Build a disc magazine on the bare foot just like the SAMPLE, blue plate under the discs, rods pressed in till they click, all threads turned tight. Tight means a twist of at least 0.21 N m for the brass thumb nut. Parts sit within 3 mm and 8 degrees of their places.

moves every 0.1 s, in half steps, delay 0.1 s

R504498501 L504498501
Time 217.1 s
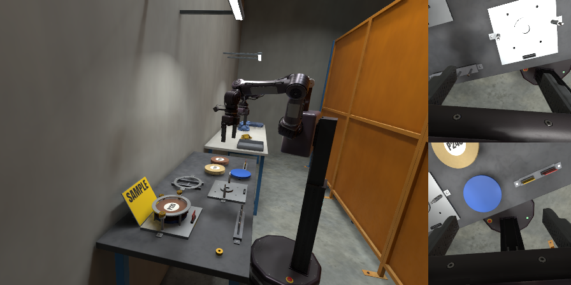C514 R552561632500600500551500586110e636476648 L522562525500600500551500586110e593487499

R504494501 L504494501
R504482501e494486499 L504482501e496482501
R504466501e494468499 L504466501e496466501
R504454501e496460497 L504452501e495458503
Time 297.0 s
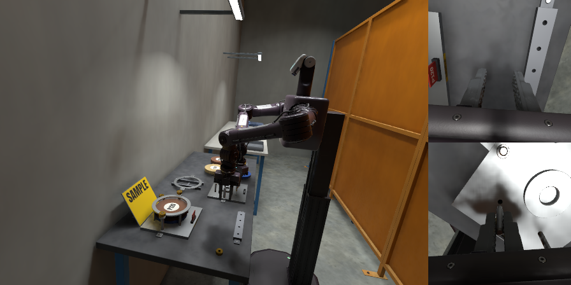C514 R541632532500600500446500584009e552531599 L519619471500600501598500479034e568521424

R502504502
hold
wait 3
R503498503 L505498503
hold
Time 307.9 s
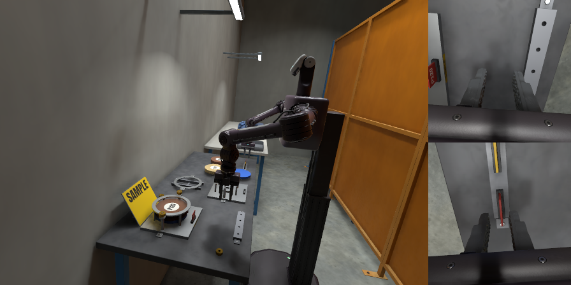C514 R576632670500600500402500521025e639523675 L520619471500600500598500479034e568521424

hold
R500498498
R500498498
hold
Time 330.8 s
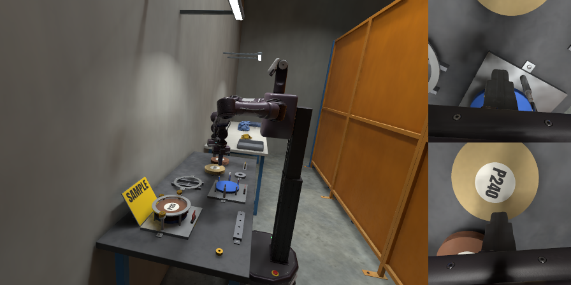C514 R508621627500600501402500479000e541522686 L517620584500600500598500522000e516519518

R516514593 L517514588
R516514593 L517516590e486518591
R516514593 L517516588e493518591
R518516592 L517514588e499518594
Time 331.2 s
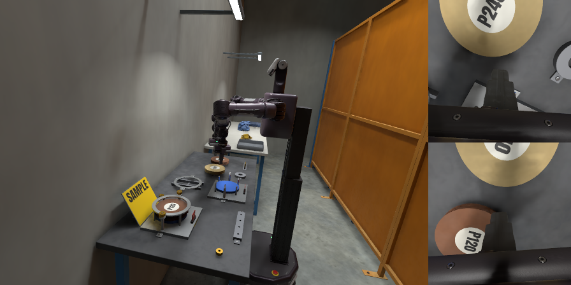C514 R510624647500600500402500479000e549522700 L519624603500600500598500522000e512523537

R516516593 L519516588e507520591
R514514593 L515516589e512520587
R516514593 L515516589e519520588
R515514591 L516516587e524520585
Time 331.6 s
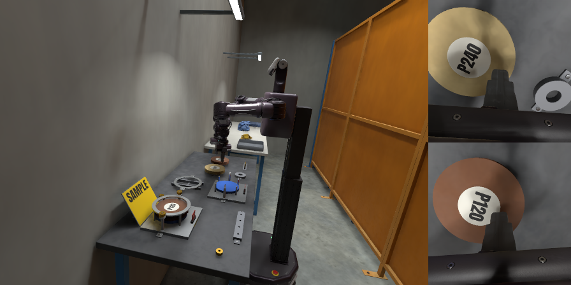C514 R513628668500600500402500478000e560521712 L523628624500600500598500522000e513527558

R512512585e536496525 L515514581
R514514575e526498519 L513514569
R508520547 L509518543
R505524522 L506524517
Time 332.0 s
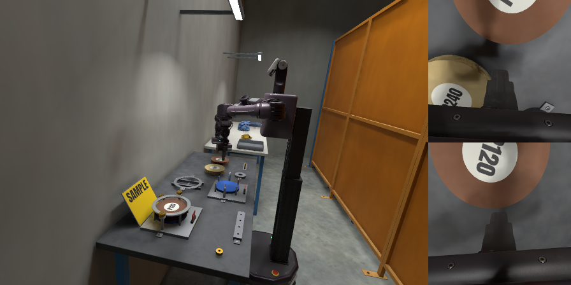C514 R516632688500600500402500479000e570521719 L525632642500600500598500522000e519531575

R503514503 L501516504
L500504498
hold
hold
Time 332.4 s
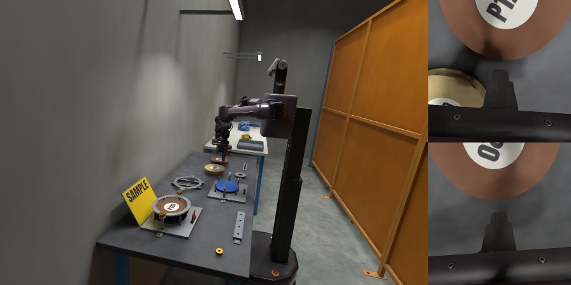C514 R516635691500600500402500478000e570523719 L526635645500600500598500522000e521534578

hold
hold
L501498496
R499498496
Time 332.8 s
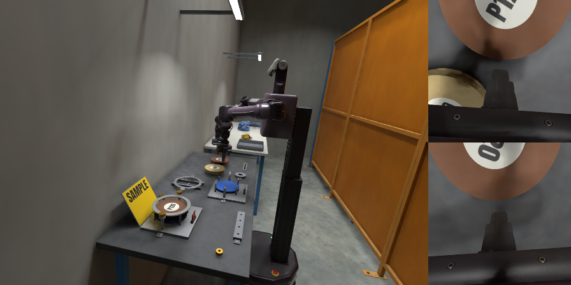C514 R516635691500600500402500479000e571523719 L526635645500600500598500522000e521534578

hold
L501498496
R503498497
hold
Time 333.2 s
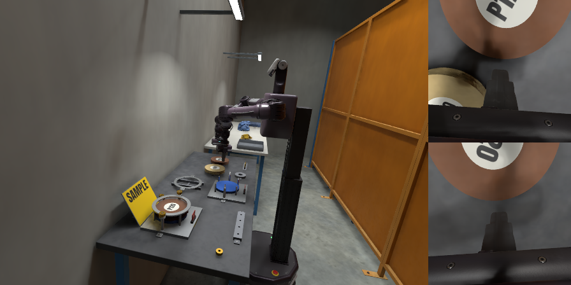C514 R516635691500600500402500479000e570523719 L526635645500600500598500522000e520534578

R503506497 L502506498
R503518495 L500520498500502500500
R503528493 L500530498
R501532496 L500532500
